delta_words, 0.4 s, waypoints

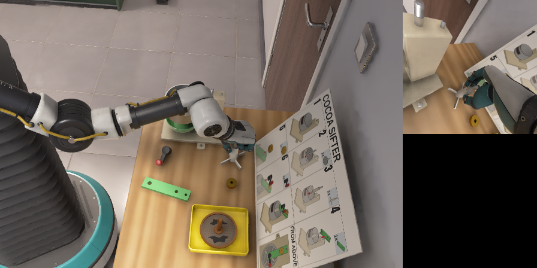R 130 861 617, 0 100 0, 90 0 44, 21, tips 15 29 124, 24 65 125, 7 65 125, -10 40 66, -21 39 60. Base. Camera 924, 3 79 61, 100 -4 0

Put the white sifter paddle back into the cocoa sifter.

R right 0 close 21t502518495i499493498m499492497r500500497l501500497 B500500500
